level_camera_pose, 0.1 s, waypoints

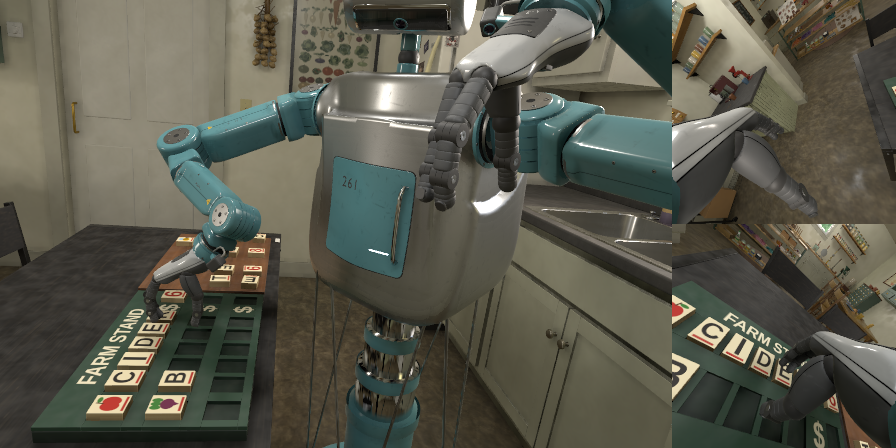R -263 403 718, 0 100 -1, -99 0 13, 60, tips 15 9 125, 22 84 126, 4 84 125. L 118 51 344, 0 100 0, 73 0 68, 96, tips 15 12 123, 21 -106 124, 4 -106 125. Base. Camera 1234, 2 27 96, 100 -9 0
R434601429500600499401500513060t500500500i500500500m500500500 L529513336500600500573500568096t500500500i500500500m500500500 B500500500

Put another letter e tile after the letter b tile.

R431600439500600500402500521061t500499500 L530513336500600500573500568096
